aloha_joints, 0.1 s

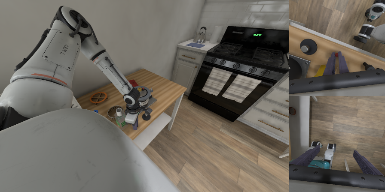R joints 139 52 -103 121 -51 97 -111, 312 -202 355, 0 0 -100, 0 -100 0, 128. L joints -54 131 9 126 79 -35 5, 319 325 13, 0 0 -100, -87 -50 0, 12. Torso joints 366. Base. Head 45 42. Camera 129 59 562, 53 52 -67, 71 -71 0
[-0.935, 2.291, 0.162, 2.197, 1.382, -0.615, 0.095, 0.09, 2.425, 0.903, -1.798, 2.117, -0.894, 1.694, -1.946, 1.00, 0.366, 0.000, 0.000, 0.000, 0.783, 0.732]

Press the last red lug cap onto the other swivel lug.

[-0.935, 2.291, 0.162, 2.197, 1.382, -0.615, 0.095, 0.00, 2.425, 0.903, -1.798, 2.117, -0.894, 1.694, -1.946, 1.00, 0.366, 0.000, 0.000, 0.000, 0.782, 0.732]
